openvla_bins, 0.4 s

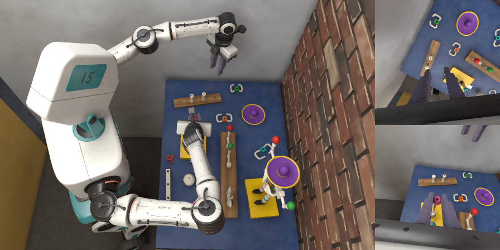R 32 -36 1407, 5 -33 94, 100 7 -2, 20. L 123 -240 1432, -8 49 87, 63 70 -34, 34. Base. Camera 1474, 1 -44 -90

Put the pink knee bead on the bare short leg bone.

127 132 137 129 125 121 1 128 128 128 128 128 128 68 128 128 128
